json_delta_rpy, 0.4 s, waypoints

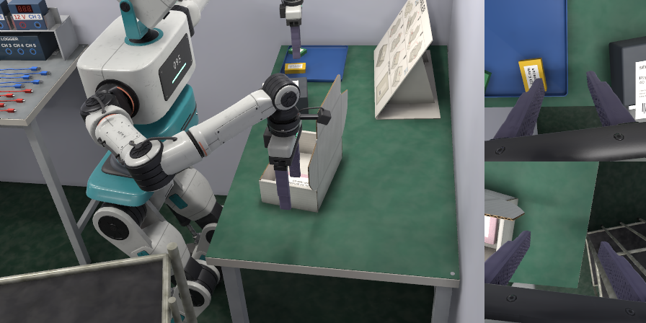R 506 -273 190, 0 1 -100, 3 -100 -1, 100. L 347 482 123, 0 -1 -100, 20 -98 1, 63. Base. Camera 814 -1303 1118, -29 73 -61, 95 28 -12

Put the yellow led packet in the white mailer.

{"right": {"position": {"x": -0.1, "y": -0.3, "z": -0.1}, "rotation": {"roll": -0.2, "pitch": -0.1, "yaw": -0.1}}, "left": {"position": {"x": -26.8, "y": 66.4, "z": -41.6}, "rotation": {"roll": 0.4, "pitch": -0.1, "yaw": 1.8}}}
